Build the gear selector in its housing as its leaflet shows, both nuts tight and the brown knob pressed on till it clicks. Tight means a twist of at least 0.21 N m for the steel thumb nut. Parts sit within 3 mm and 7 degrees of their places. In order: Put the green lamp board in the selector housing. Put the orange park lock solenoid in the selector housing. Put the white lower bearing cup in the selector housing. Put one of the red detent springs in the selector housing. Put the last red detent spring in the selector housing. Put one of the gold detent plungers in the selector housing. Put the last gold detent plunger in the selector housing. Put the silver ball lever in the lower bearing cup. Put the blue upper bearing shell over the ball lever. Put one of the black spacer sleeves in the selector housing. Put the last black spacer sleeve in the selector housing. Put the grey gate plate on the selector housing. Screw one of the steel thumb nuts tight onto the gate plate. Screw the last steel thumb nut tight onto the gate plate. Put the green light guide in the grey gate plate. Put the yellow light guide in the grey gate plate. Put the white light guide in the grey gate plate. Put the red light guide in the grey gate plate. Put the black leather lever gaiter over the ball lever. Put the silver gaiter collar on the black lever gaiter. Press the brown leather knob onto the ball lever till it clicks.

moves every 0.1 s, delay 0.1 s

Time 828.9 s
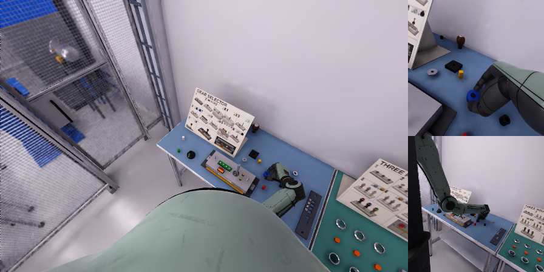C554 R594734350472594521550496586016t519530648i520579650m508552585r487548576e530659265

R500488500m500500496r500500497
R499476501t502515497m500500496r500501497
R499462502
R496453506499498500500m500500496r500501497
R491448512499496500500
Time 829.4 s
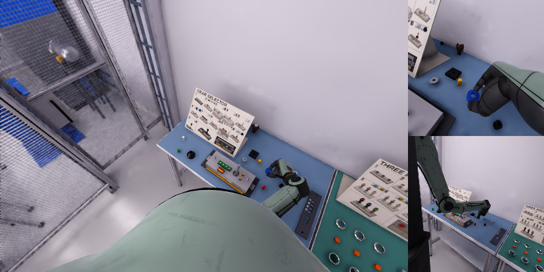C554 R594721350472594521550496586016t519531648i520579650m508552579r487549571e527660263

R481451515500493501500m500501497r500501497
R469458515500490501500
R457466511500488501500
R449474505500487501500m500501499r500501499
R446480498500488501500
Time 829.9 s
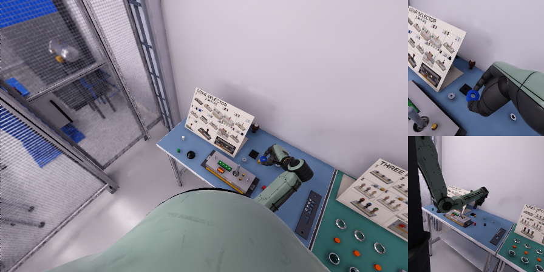C554 R578698356470594515536496593016t519531648i520579650m508553576r487551568e524661264

R445484492500488501500
R448489487500489502500
R454493485500491502500
R466499485500493501500
R479505489500495501500
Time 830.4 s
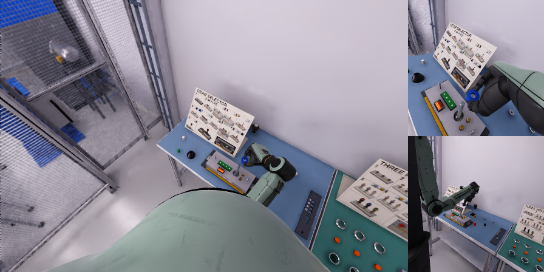C554 R551691350468594510518496598017t519531648i520579650m508554575r487551567e512664257

R489507494
R496505498
R499502500
R500501500
hold
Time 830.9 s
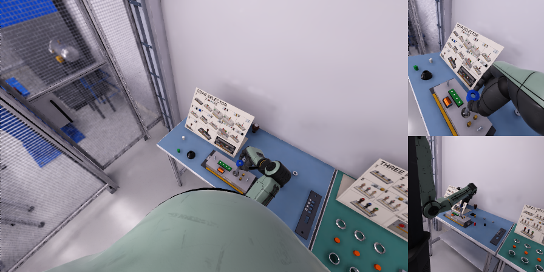C554 R546694348467594509515496599017t519531648i520579650m508554575r487551567e507665253

hold
hold
hold
R501502500
R501504499500500501500
R501504499
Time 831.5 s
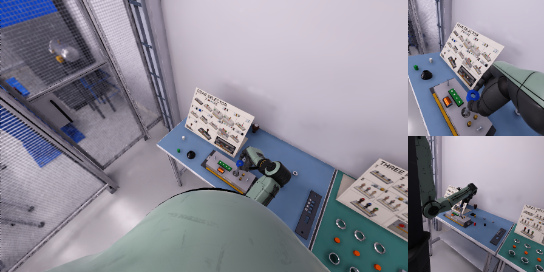C554 R547694348466594509515496599017t519531648i520579650m508554575r487551567e508665253

R501504500
R500504500
R500505500
R500506500
R500506500t503515496
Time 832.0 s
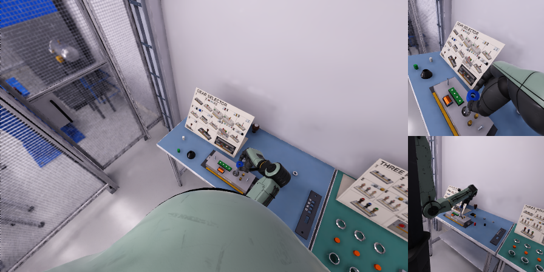C554 R547697348466593509515496599017t519531648i520579650m508554575r487551567e508665253

R500508500
R500511500
R499517499
R499521499
R500523500
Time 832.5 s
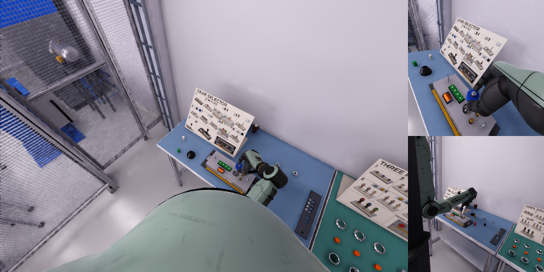C554 R547704348465593508515496599017t521531648i520579650m508554575r487551567e507665252

R500523500
R500522500
R500522500
R500523500
R500522500
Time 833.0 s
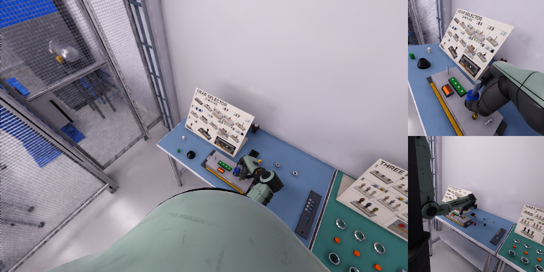C554 R547717348465593508515496599017t521531648i520579650m508554575r487551567e506665252

R500514500
R500506500
R500502500
R500502500
Rt500515497
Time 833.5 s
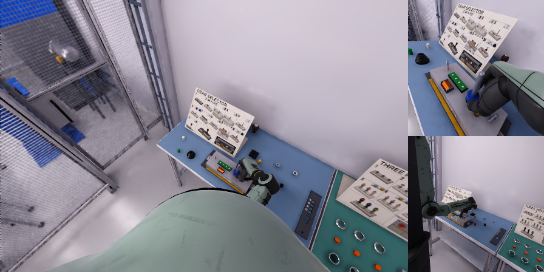C554 R547722348466593509515496599017t521531648i520579650m508554575r487551567e506665252

hold
hold
hold
hold
R500501499
R500501499501500499500
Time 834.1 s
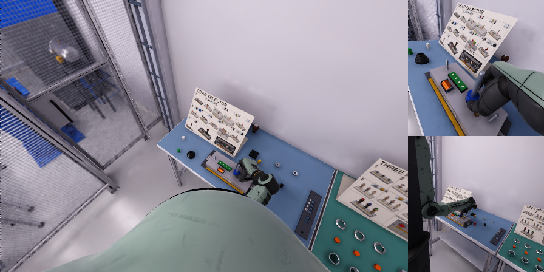C554 R547723348466594509515496599017t519531649i520579650m508554575r487551567e506665252

R500502500
R500503500
R500504500
R501503500
R501503500
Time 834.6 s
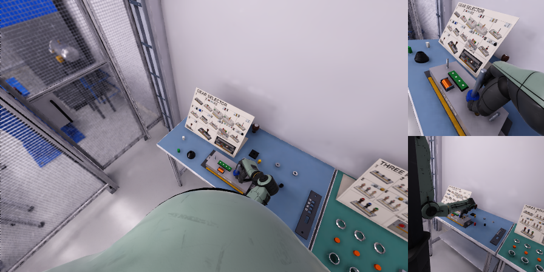C554 R547724348466594509515495599017t519531649i520579650m508554575r487551567e506665251

R500504500
R500504500
hold
R499504500
hold
